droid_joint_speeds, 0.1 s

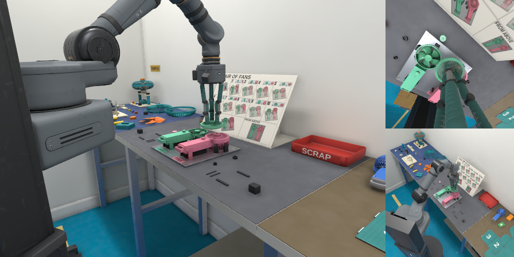R joints -10 34 42 92 -15 54 -90, 588 -147 104, 0 -1 -100, 78 -63 0, 25. Torso joints 770. Base. Camera -266 -448 319, 88 39 -26, 40 -92 -3

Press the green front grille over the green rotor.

[-0.24, -0.09, 0.12, 0.01, 0.05, -0.17, 0.38, 0.89, 0.000, 0.000, 0.000, 0.00]
